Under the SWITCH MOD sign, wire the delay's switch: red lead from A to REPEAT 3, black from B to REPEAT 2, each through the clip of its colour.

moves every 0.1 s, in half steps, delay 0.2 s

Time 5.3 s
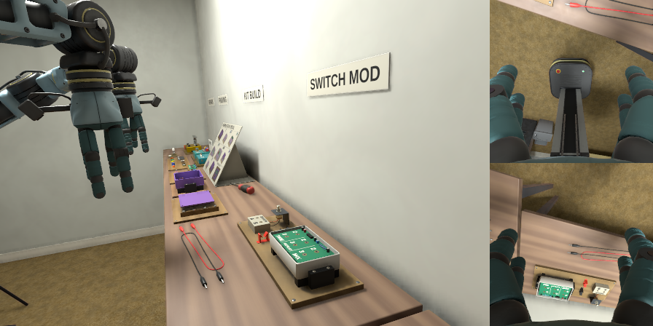C511 R442523360500600500447500585111t519434631i519566631m481566631r481434631e403473293 L422520437500600500553500415112t519566631i519434631m481434631r481566631e349479457

R496498500 L496500500
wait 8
Rt500501500i500499500m500499500r500501500
R498498501499500498500t500512500i500488500m500488500r500512500
hold
Rt500511500i500489500m500489500r500511500
Rt500511499i500490499m500490499r500510499
Rt500511497i500490499m500490499r500510499
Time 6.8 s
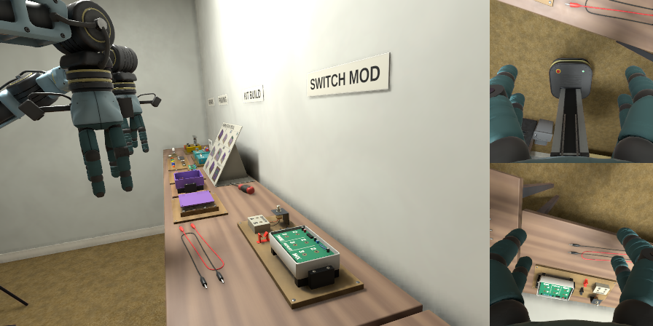C511 R442523360500600500447500585094t519445631i519556632m481556632r481444632e403473294 L422520437500600500553500415112t519566631i519434631m481434631r481566631e349479457

Rt500511492i500489495m500489495r500511495
Rt500517483i500488487m500488487r500512487
Rt500515484i500483483m500483483r500517483
Rt500511488i500486485m500486485r500514485
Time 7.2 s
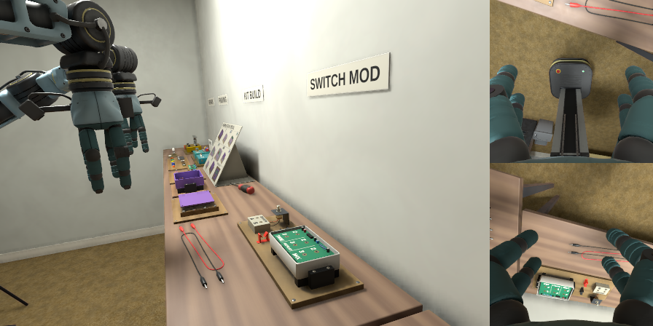C511 R442523360500600500447500585062t519462623i519541627m481541627r481459627e403473294 L422520437500600500553500415112t519566631i519434631m481434631r481566631e349479457

Rt500508493i500490489m500490489r500510489
R494498501t500508496i500492493m500492493r500508493
Rt500509498i500492496m500492496r500508496
Rt500506499i500491498m500491498r500509498
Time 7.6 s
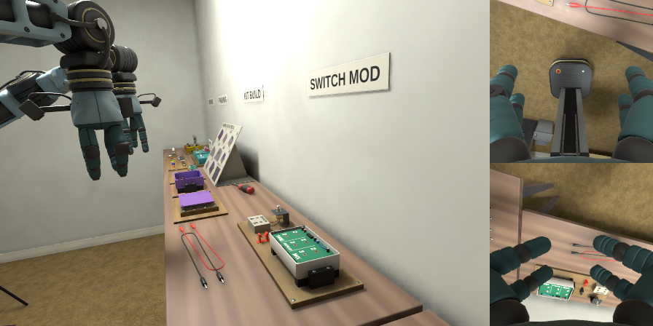C511 R442523360500600500447500585033t519476610i519526611m481526611r481474611e403473294 L422520437500600500553500415112t519566631i519434631m481434631r481566631e349479457

R496498500t500504499i500498498m500498498r500502498
Rt500507496i500492494m500492494r500508494
Rt500502499i500497498m500497498r500503498
Rt500503498i500492497m500492497r500508497
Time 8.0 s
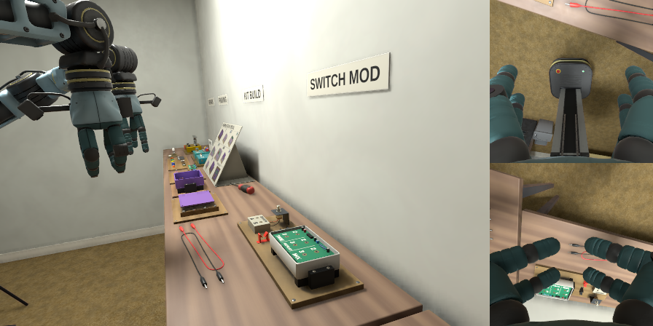C511 R442523360500600500447500585019t519484608i519519608m481519608r481481608e403473294 L422520437500600500553500415112t519566631i519434631m481434631r481566631e349479457

R496496500t500499501i500500501m500500501r500500501 L497496502
R496486500t500498502i500501503m500501503r500499503e502486503 L497486502e503490498
R496474500t500497502e502472503 L496474500e503476498
R496458500e502458503 L496458500e502460499
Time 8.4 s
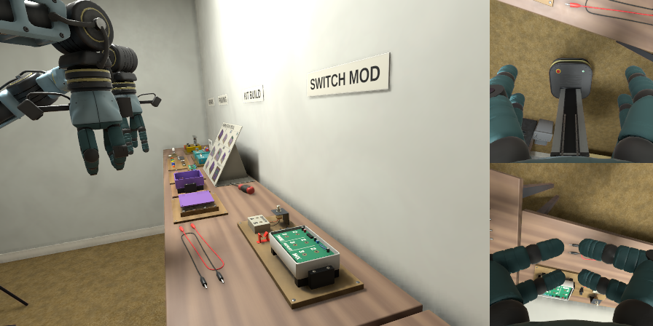C511 R442522360500600500447500585013t519486607i519515606m481515606r481485606e403473294 L422520437500600500553500415112t519566631i519434631m481434631r481566631e349479456

R496446500e500448504 L496446500e502452496
R497434499e501442506 L496434500e504446491
R498436501e501442506 L497436499e503446493
R498438501e501442506 L497438499e504446495
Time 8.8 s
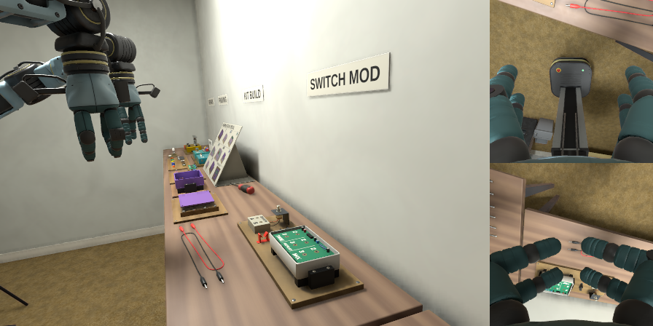C511 R441515360500600500447500585017t519483609i519517609m481517609r481483609e403467294 L422512437500600500553500415112t519566631i519434631m481434631r481566631e349473456

R497442502e503444505 L497442502e503446498
R496444500e502444503 L497444502e502446499
R496442500e502444503 L497442502e501446497
R497442499e502444503 L496442500e502446496
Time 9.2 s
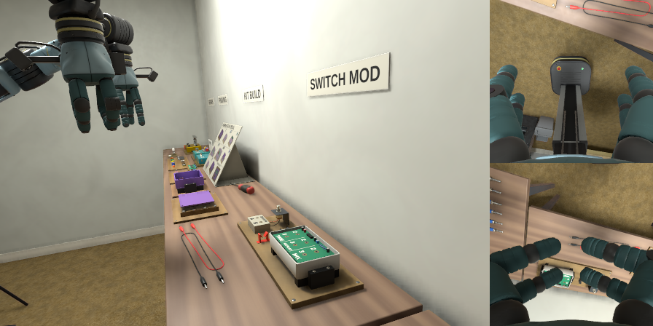C511 R442505360500600500447500585017t519483609i519517609m481517609r481483609e403457294 L422502437500600500553500415112t519566631i519434631m481434631r481566631e349463456

R497444499e502444503 L496444500e503448498
R496444500e502444503 L496446500e502448499
R496444500e502444503 L496446500e502448499
R497444502e503444505 L496446500e502448499
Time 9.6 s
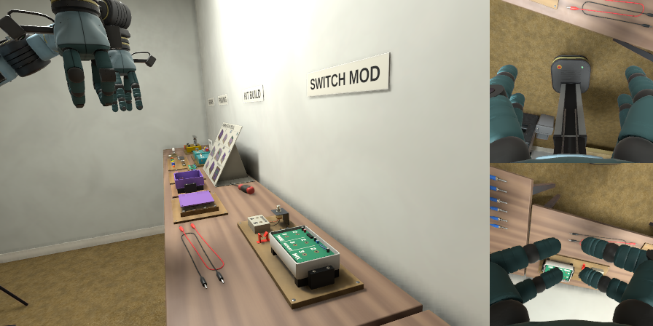C511 R442495360500600500447500585017t519483609i519517609m481517609r481483609e403448294 L422492437500600500553500415112t519566631i519434631m481434631r481566631e349454456

R497444502e503444505 L496444500e503448498
R496450500e504446502 L496450500e502448499
R497460499e504450502 L497460502e501452502
R497474499e504466502 L497474502e501468502
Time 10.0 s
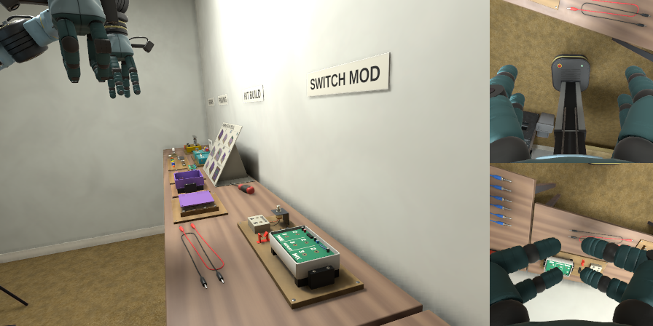C511 R442485360500600500447500585017t519483609i519517609m481517609r481483609e403436294 L422482437500600500553500415112t519566631i519434631m481434631r481566631e349442456

Re504482502
hold
hold
hold
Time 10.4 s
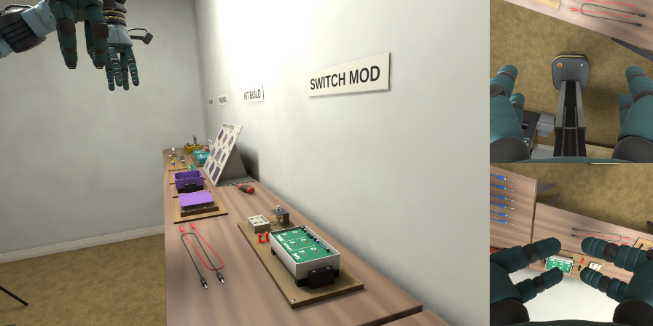C511 R442482360500600500447500585017t519483609i519517609m481517609r481483609e403432294 L422479437500600500553500415112t519566631i519434631m481434631r481566631e349438456

hold
hold
B504502499
L496498500 B511504496
B519507493
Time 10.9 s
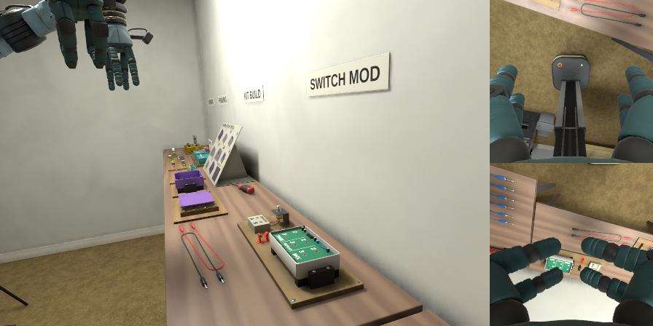C511 R442482360500600500447500585017t519483609i519517609m481517609r481483609e403432294 L422479437500600500553500415112t519566631i519434631m481434631r481566631e350438457

B526510491
B533512489
B540514486
B544516485
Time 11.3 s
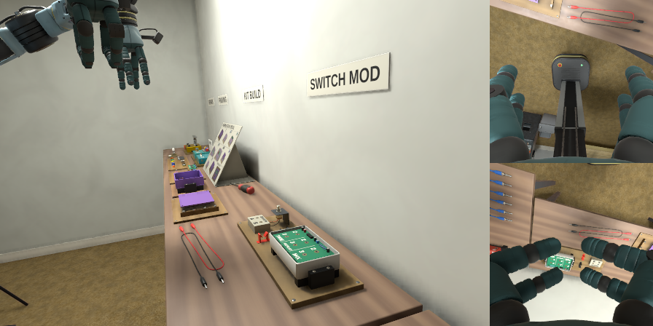C511 R447482364500600500449500586017t519483609i519517609m481517609r481483609e407432299 L430479442500600500551500414112t519566631i519434631m481434631r481566631e356438462

B548517484
B550518483
B552519482
B552519482
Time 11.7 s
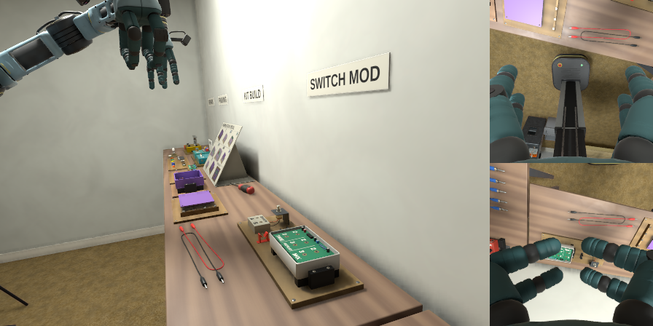C511 R462482376500600500454500589017t519483609i519517609m481517609r481483609e419432313 L449479454500600500546500411112t519566631i519434631m481434631r481566631e378438479

B551518482
R496498500 B549517483
B545516484
B540515486
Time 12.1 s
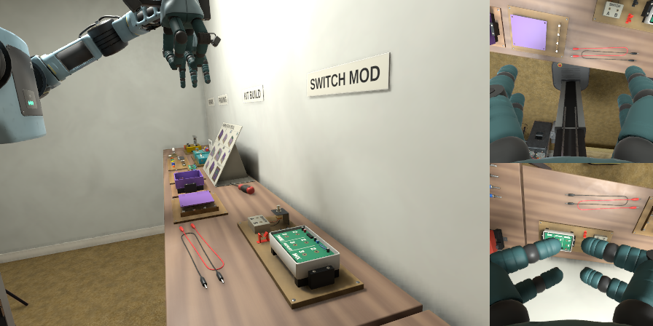C511 R478482387500600500459501591017t519483609i519517609m481517609r481483609e430432326 L469479466500600500541500409112t519566631i519434631m481434631r481566631e398438494

B535513488
B529511490
B522508492
B514505495
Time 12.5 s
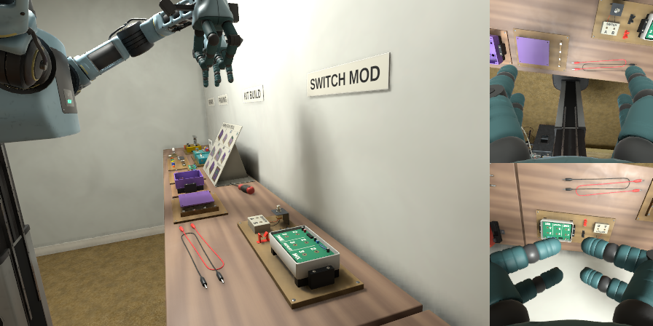C511 R488482394500600500462500593017t519483609i519517609m481517609r481483609e439432334 L483479473500600500538500407112t519566631i519434631m481434631r481566631e413438504

B506502498
hold
hold
hold
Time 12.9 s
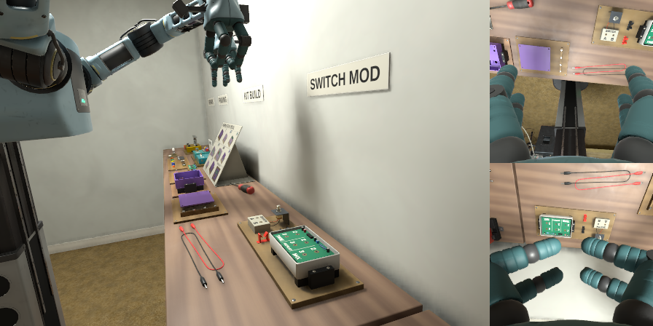C511 R491482395500600500463500593017t519483609i519517609m481517609r481483609e441432336 L486479474500600500537500407112t519566631i519434631m481434631r481566631e417437507

hold
hold
R501500502
R499502487499498498500
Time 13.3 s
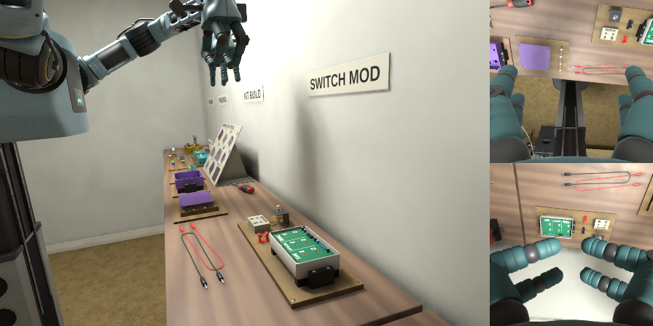C511 R491482395500600500463500593017t519483609i519517609m481517609r481483609e441432336 L486479474500600500537500407112t519566631i519434631m481434631r481566631e417438506

R500508461497496499500
R503522431495492499500e485526467
R506540401491486501500e479540454
R504562379489478504500e475558443
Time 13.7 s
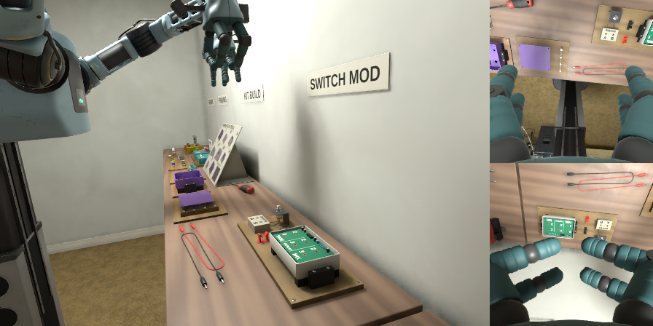C511 R492484389501600498461502592017t519483609i519517609m481517609r481483609e440434333 L485479474500600500537500407112t519566631i519434631m481434631r481566631e417438506

R496588369489468509500e474582437
R486616376489458513500e476608437
R477644400491448517500e481632446
R469666441494436517500e497654464
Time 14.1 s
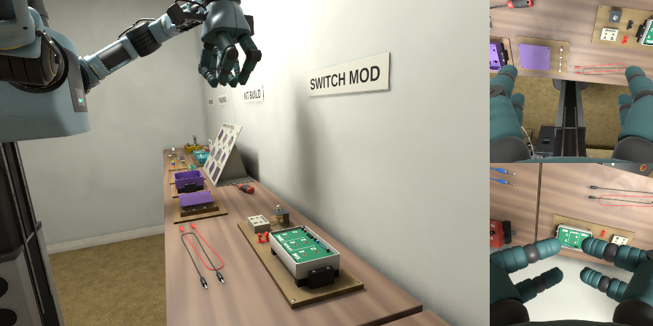C511 R492497368497600494447504584017t519483609i519517609m481517609r481483609e435448322 L486479474500600500537500407112t519566631i519434631m481434631r481566631e417438506

R467682496498426520500
R467690562506424517500e527668519
R461690621515430517500e543670549
R457680673520434514500e554656575
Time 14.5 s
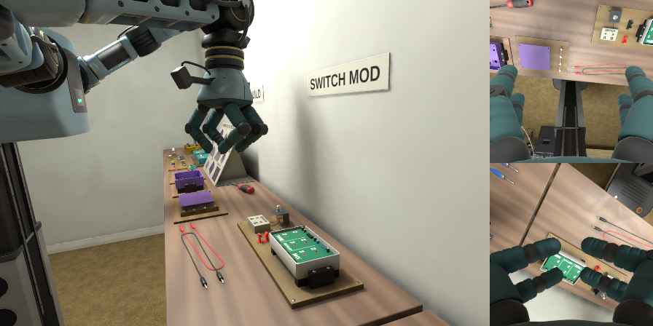C511 R488526363489599491419496558017t519483609i519517609m481517609r481483609e436474318 L486479474500600500537500407112t519566631i519434631m481434631r481566631e417438506

R445658708521434508500e561638598
R433632727520430502500e563616616
R423602728519428496500e562590626
R415576716515426491500e558564628
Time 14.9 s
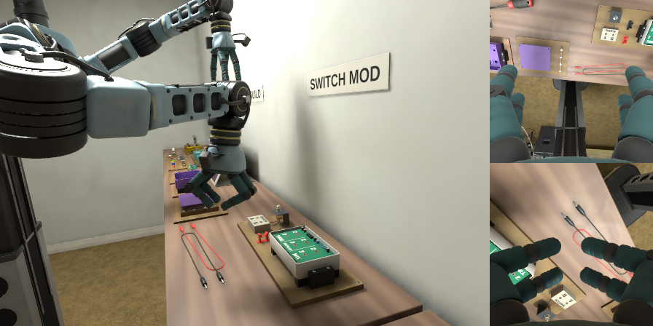C511 R481552389484599496405486527017t519483609i519517609m481517609r481483609e442494328 L486479474500600500537500407112t519566631i519434631m481434631r481566631e417438506

R414554691513428487500e551542623
R418536663511432484500e543526614
R428524632509440483500e534514599
R439516600507452484500e525506581
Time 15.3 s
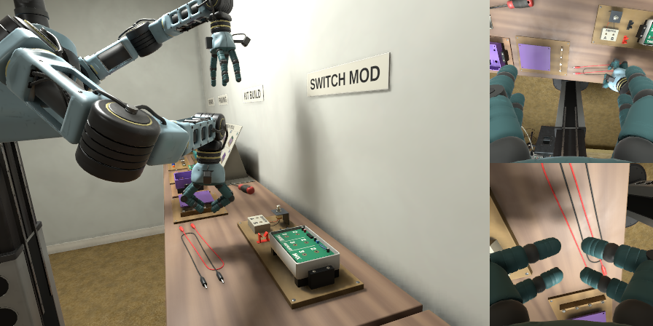C511 R467566428491600498402490480017t519483609i519517609m481517609r481483609e454508354 L486479474500600500537500407112t519566631i519434631m481434631r481566631e417438506

R454510572506464487500e517500560
R470506544504478491500e511498538
hold
hold
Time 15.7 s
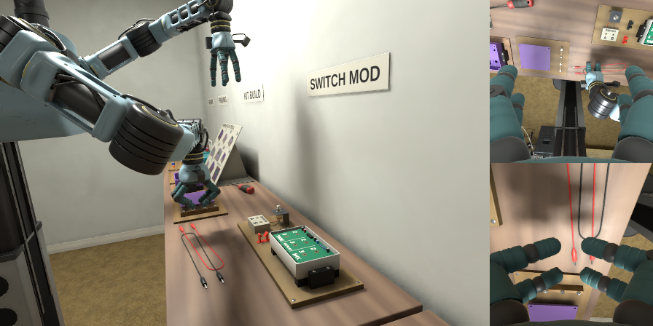C511 R459568441498600499409498459017t519483609i519517609m481517609r481483609e457509364 L486479474500600500537500407112t519566631i519434631m481434631r481566631e417438506

R496500500502498499500
hold
R497498499
Rt500501500i500499500m500499500r500501500
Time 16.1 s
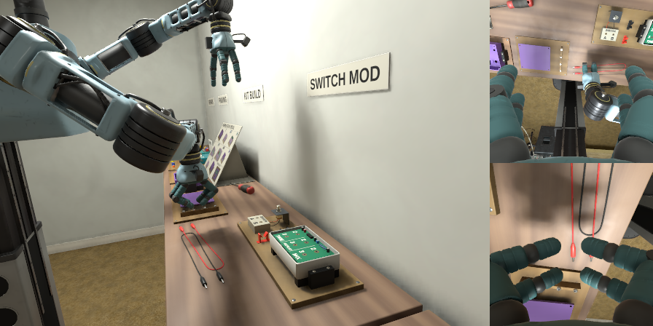C511 R458569442500600500410500456017t519483609i519517609m481517609r481483609e458509366 L486479474500600500537500407112t519566631i519434631m481434631r481566631e417438506

R498504501i500498499m500498499r500502499
R498512501500498500500t500503498i500494497m500494497r500506497
R498526501500494500500t500501500i500497499m500497499r500503499
R499542503500490500500t500503498i500495497m500495497r500505497
R499556503500488500500t500500501i500502501m500502501r500498501
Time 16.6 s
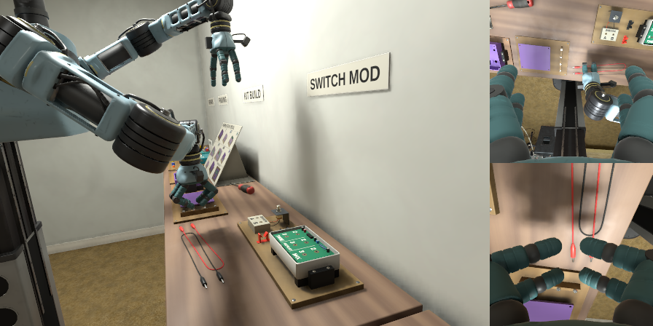C511 R458569443500600500411500455014t519484608i519515608m481515608r481485608e458509366 L486479474500600500537500407112t519566631i519434631m481434631r481566631e417438506

R499562505500486500500
R499562505500488500500i500503502m500503502r500497502
R498558504500490500500
R498546501
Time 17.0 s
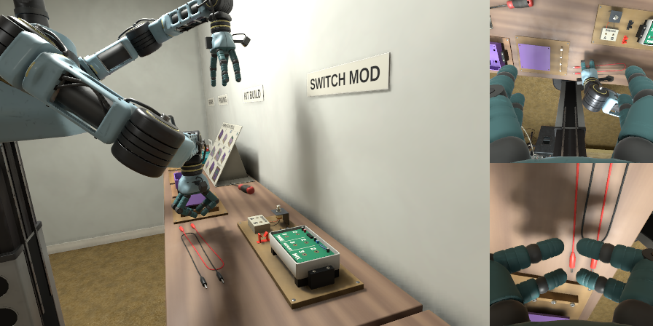C511 R458579443499600500414499449012t519486609i519514608m481514608r481486608e456512368 L486479474500600500537500407112t519566631i519434631m481434631r481566631e417438506

R497532499502496499500
R497520499
hold
hold
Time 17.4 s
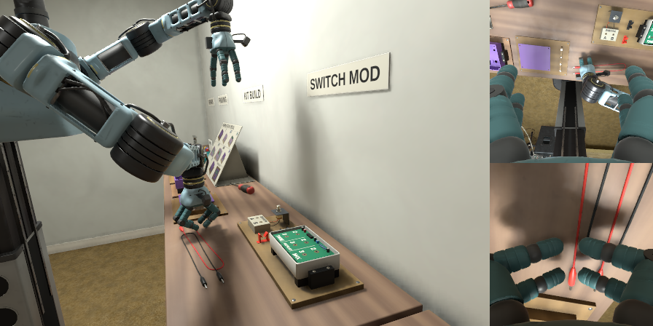C511 R458587444499600500416499446013t519485609i519515609m481515609r481485609e455514369 L486479474500600500537500407112t519566631i519434631m481434631r481566631e417438506

hold
R498498501
hold
R498500501
R498504501
R497508499
R497512499
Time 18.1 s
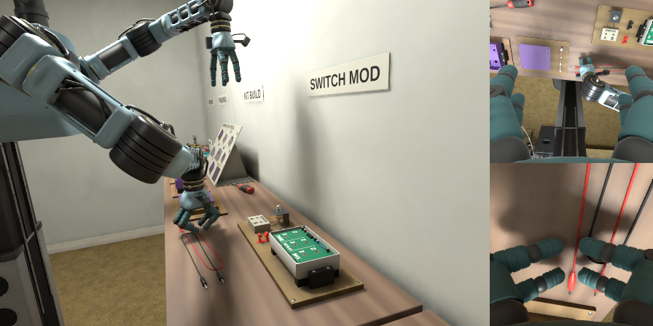C511 R458588444500600500416500445013t519485609i519515609m481515609r481485609e455514369 L486479474500600500537500407112t519566631i519434631m481434631r481566631e417438506

R497514499
R498514501
R498512501
R497498499
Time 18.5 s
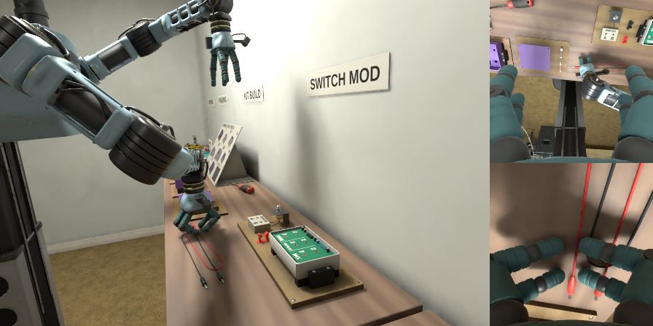C511 R458590444500600500416500445013t519485609i519515609m481515609r481485609e454514370 L486479474500600500537500407112t519566631i519434631m481434631r481566631e417438506

R497498499
Rt500500501
Ri500500501
hold
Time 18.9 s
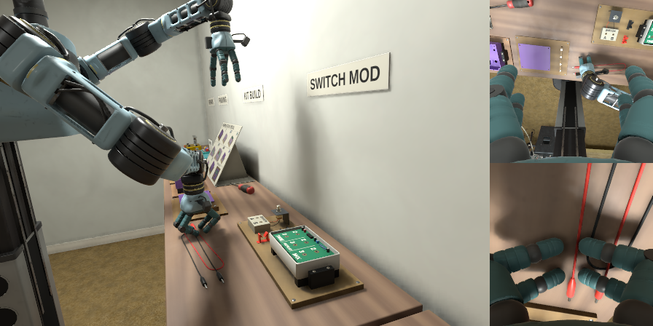C511 R458590443500600500416500445013t519485609i519515609m481515609r481485609e454515370 L486479474500600500537500407112t519566631i519434631m481434631r481566631e417438506

Rt500499501
Rt500503500i500497500m500497500r500503500
R498502501t500505500i500495500m500495500r500505500
Rt500505500i500495500
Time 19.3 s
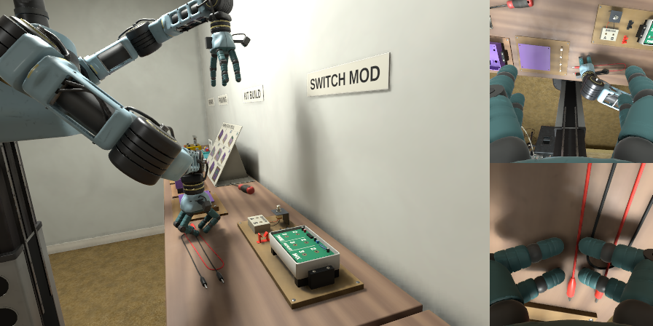C511 R458590443500600500416500445012t519486609i519514609m481515609r481485609e454514370 L485479474500600500537500407112t519566631i519434631m481434631r481566631e417438506

R497502502t500505500i500495500m500495500r500505500
R497502502499500498500t500505500i500495500m500495500r500505500
Rt500505500i500495500m500495500r500505500
R498502501500500500500t500505500i500495500m500495500r500505500
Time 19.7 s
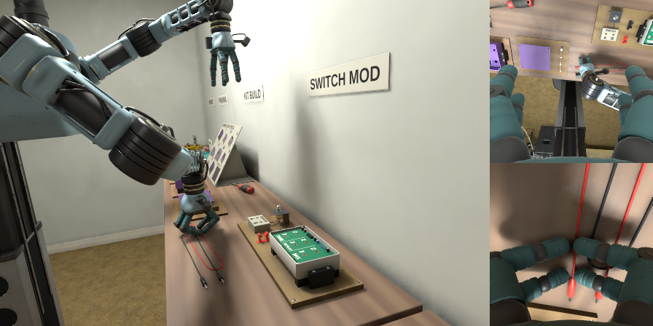C511 R458590444500600500416500445002t519491609i519509609m481510609r481490609e454515370 L486479474500600500537500407112t519566631i519434631m481434631r481566631e417438506

Rt500505500i500495500m500495500r500505500
Rt500505500i500495500m500495500r500505500
Ri500494499m500494499r500506499
hold
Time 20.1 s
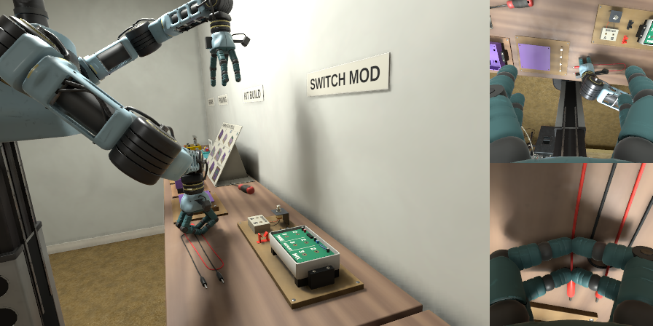C511 R458590444500600500416500445000t519495610i519507610m481506610r481494610e454514370 L485479474500600500537500407112t519566631i519434631m481434631r481566631e417438506

R497506499t500503497i500496496m500496496r500504496
Rt500509492i500488489m500488489r500512489
Rt500513487i500481482m500482482r500518482
Rt500514486i500479479m500480479r500520479
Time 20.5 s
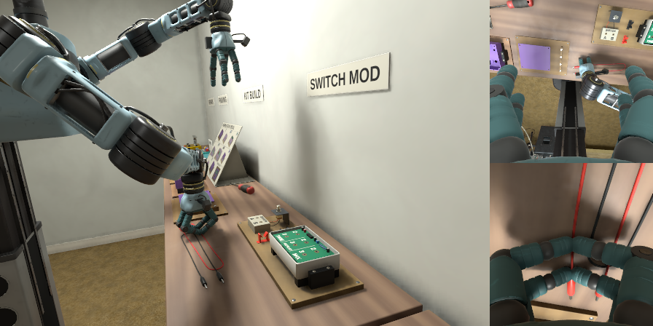C511 R458590444500600500416500445000t519496611i519507611m481506611r481494611e454514370 L485479474500600500537500407112t519566631i519434631m481434631r481566631e417438506

Rt500514487i500480480m500480480r500520480
Ri500480481
hold
hold
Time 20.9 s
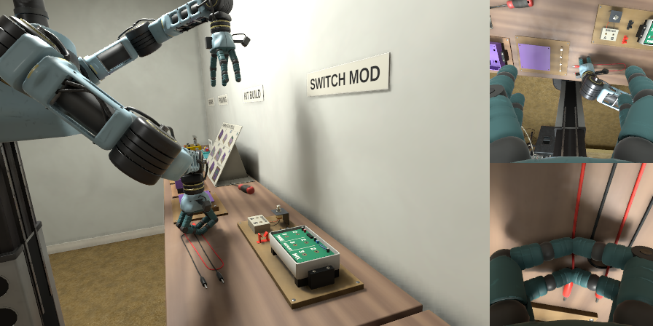C511 R458590444500600500416500445000t519497609i519506609m481505609r481495609e454515370 L485479474500600500537500407112t519566631i519434631m481434631r481566631e417438506

R497498499
R497492499
R498484501
R498474501
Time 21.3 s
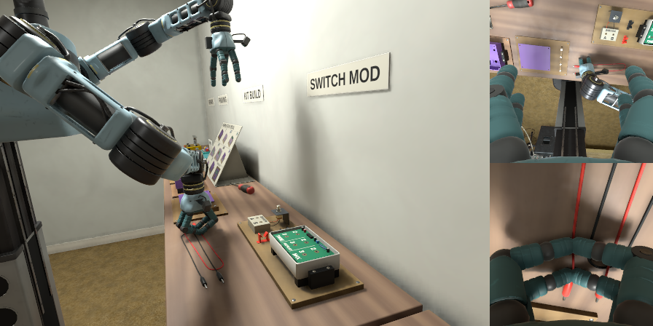C511 R458590444500600500416500445000t519497609i519506609m481505609r481495609e454515370 L486479474500600500537500407112t519566631i519434631m481434631r481566631e417438506

R498470501
R497468499
R497476499
hold
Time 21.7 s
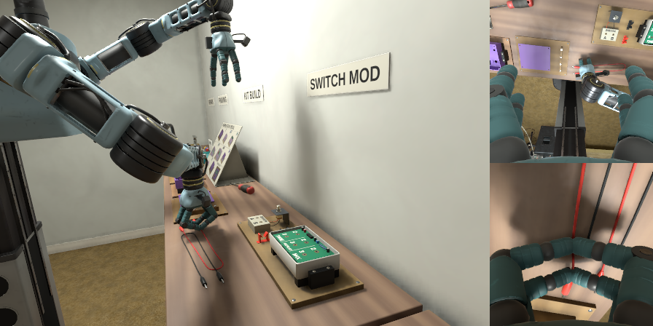C511 R458585444500600500416500446000t519497609i519506609m481505609r481495609e455513369 L485479474500600500537500407112t519566631i519434631m481434631r481566631e417438506

hold
hold
R497498499500504500500
R497498499498510501500
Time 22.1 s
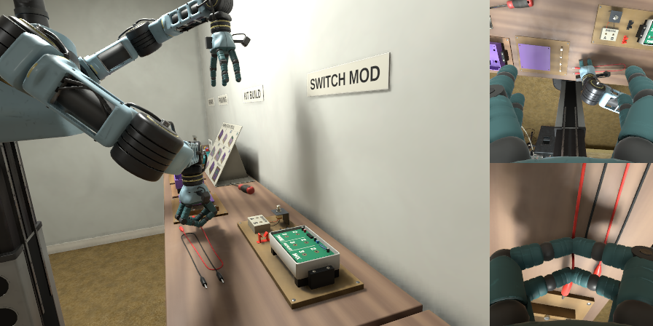C511 R458584444500600500416500445000t519497609i519506609m481505609r481495609e456513369 L486479474500600500537500407112t519566631i519434631m481434631r481566631e417438506

R498496497497522499500
R497494495497532499500
R498494492497546499500
R495492491496556498500
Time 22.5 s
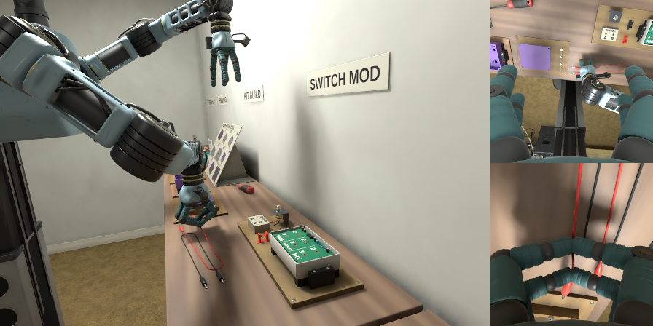C511 R458583443500600499411499455000t519497609i519506609m481505609r481495609e455513369 L486479474500600500537500407112t519566631i519434631m481434631r481566631e417438506

R495492491496564498500
R496490493495570499500
R495492496495572499500
R496490498493572500500
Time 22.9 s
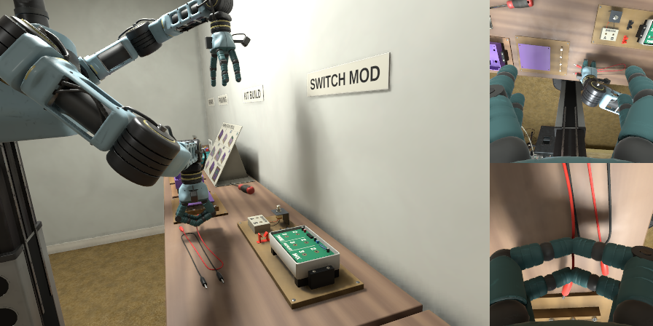C511 R458582442500600498401500483000t519497609i519506609m481505609r481495609e454514368 L486479474500600500537500407112t519566631i519434631m481434631r481566631e417438506

R495490499494572501500
R497490502494574501500
R498490504492574502500
R499490505492574502500
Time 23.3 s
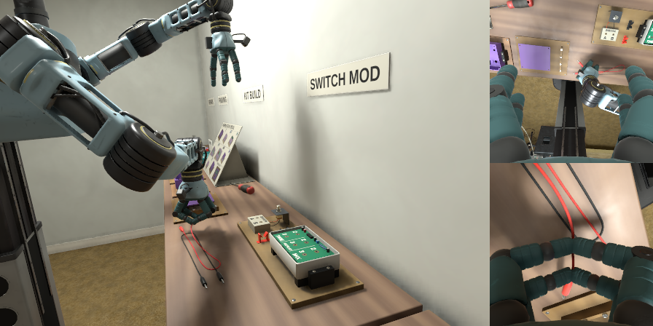C511 R457581442497600494405499531000t519497609i519506609m481505609r481495609e452517369 L486479474500600500537500407112t519566631i519434631m481434631r481566631e417438506

R501488509491572505500
R502488511492572507500
R503488512492572507500
R507488512492572507500
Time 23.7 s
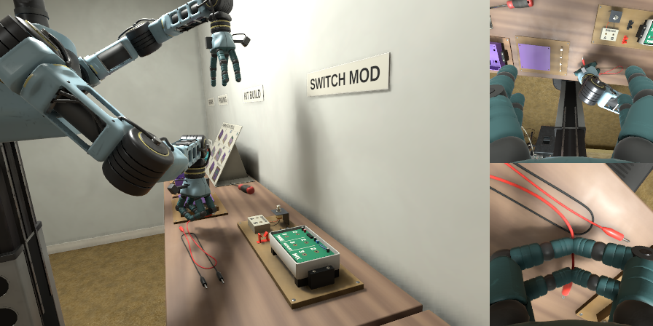C511 R458579443492599492423499564000t519497609i519506609m481505609r481495609e450519371 L486479474500600500537500407112t519566631i519434631m481434631r481566631e417438506

R508488514493572509500
R511486514495572510500
R514486515496572512500
R518486515497572514500
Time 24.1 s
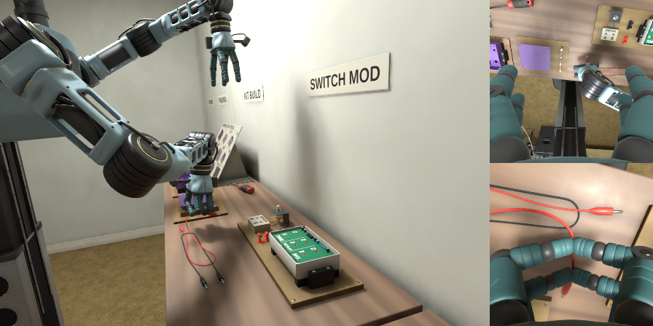C511 R459577445484598493456500590000t519497609i519506609m481505609r481495609e448521374 L486479474500600500537500407112t519566631i519434631m481434631r481566631e417438506

R519486516498572515500
R524484516500572516500
R525484515503570517500
R529482513504570519500
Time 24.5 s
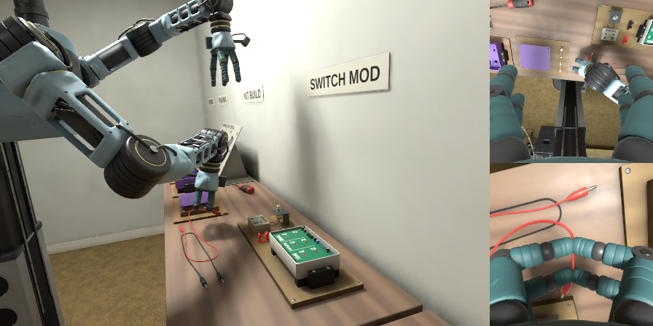C511 R462574448473596501503500600000t519497609i519506609m481505609r481495609e447523377 L486479474500600500537500407112t519566631i519434631m481434631r481566631e417438506

R532482511507570519500
R535482512510570520500
R538482510512568521500
R539482507515568521500
